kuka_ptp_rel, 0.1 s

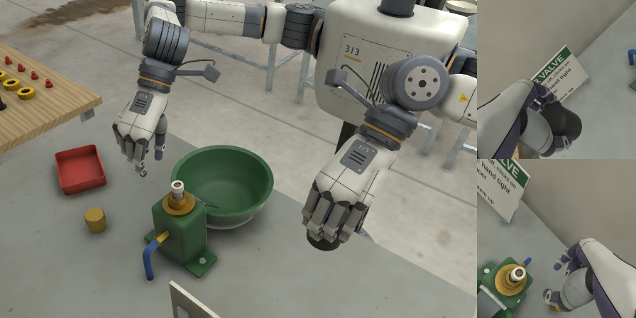R joints 98 53 -85 101 75 -70 38, 612 -222 1026, 1 0 -100, 98 22 1, 21, tips 15 22 125, 15 72 126, 6 43 74, -10 40 66, -22 39 60. L joints 105 40 -85 106 74 -81 58, 567 114 1073, 0 0 -100, -99 17 0, 47, tips 15 -13 124, 21 -75 125, 4 -76 125, -12 -68 122, -28 -70 110. Torso joints 627. Base. Camera 962 214 1508, -63 -42 -65, -59 81 5

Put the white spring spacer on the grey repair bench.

R: PTP_REL {A1 -0.48, A2 -1.01, A3 -0.07, A4 1.09, A5 -0.92, A6 -0.23, A7 1.84}
R: GRIP(21.7)
L: PTP_REL {A1 0.00, A2 -0.06, A3 -0.01, A4 -0.05, A5 -0.01, A6 -0.01, A7 0.01}
L: GRIP(32.1)
